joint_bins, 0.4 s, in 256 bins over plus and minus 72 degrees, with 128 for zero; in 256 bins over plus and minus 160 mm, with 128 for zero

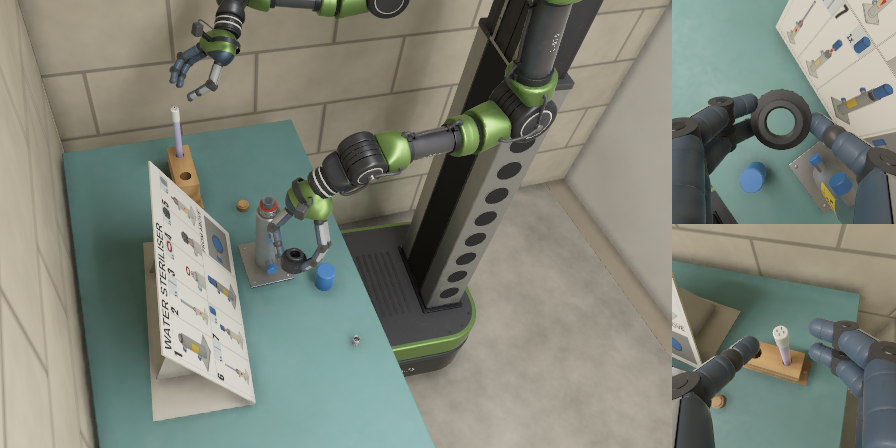R joints 5 4 91 60 -81 38, 612 -121 264, 70 33 -63, 42 -91 0, 40, tips 0 -29 145, 12 28 146, -12 28 146. L joints 10 -19 110 13 -44 116, 463 324 203, 31 45 -84, 80 -59 -3, 39, tips 0 27 144, 12 -29 146, -12 -29 146. Torso joints 809. Camera 675 982 1174, -25 -58 -78, -96 25 12

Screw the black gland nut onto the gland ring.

128 128 128 128 128 128 81 128 128 128 128 128 128 128 128 128 114 138 137 123 104 151 49 128 128 128 128 128 128 128 128 128 128
